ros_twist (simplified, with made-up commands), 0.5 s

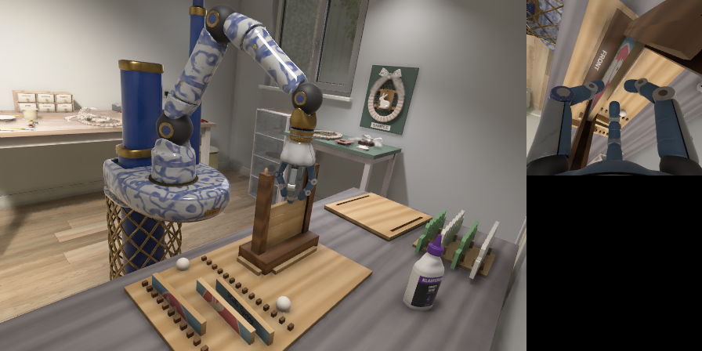R 468 110 985, 0 -1 -100, 100 1 0, 34, tips 0 -25 147, 22 13 146, -21 13 146. Base. Camera 908 -501 1277, -64 71 -31, 71 69 11

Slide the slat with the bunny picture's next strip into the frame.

twist: {linear: {x: 0.157, y: -0.093, z: 0.091}, angular: {x: 0.00, y: -0.01, z: 0.71}}
gripper: {position: 0.027}
thumb: {thumb_x: 0.000, thumb_y: -0.001, thumb_z: 0.001}
index: {index_x: 0.001, index_y: -0.001, index_z: 0.001}
middle: {middle_x: -0.001, middle_y: -0.001, middle_z: 0.001}
cmd_vel: {linear: {x: 0.000, y: 0.000}, angular: {z: 0.000}}
